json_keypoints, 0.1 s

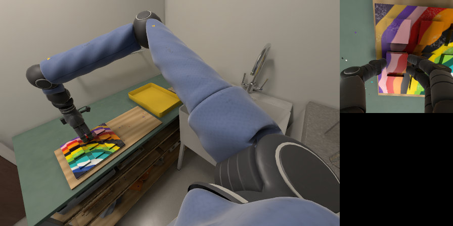R 784 -15 60, 0 0 -100, -100 -9 0, 45, tips 0 -34 176, 15 34 178, -15 34 178. Head -42 40. Camera 120 -60 616, 57 -51 -65, -67 -74 0
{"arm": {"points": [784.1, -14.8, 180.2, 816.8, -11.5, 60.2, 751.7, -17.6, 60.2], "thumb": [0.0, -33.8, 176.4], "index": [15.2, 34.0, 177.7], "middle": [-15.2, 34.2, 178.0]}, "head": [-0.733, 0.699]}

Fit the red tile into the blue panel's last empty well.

{"arm": {"points": [784.6, -15.3, 175.4, 810.1, -12.7, 55.4, 759.5, -17.4, 55.3], "thumb": [0.0, -27.3, 174.9], "index": [15.2, 28.3, 176.5], "middle": [-15.2, 28.4, 176.7]}}
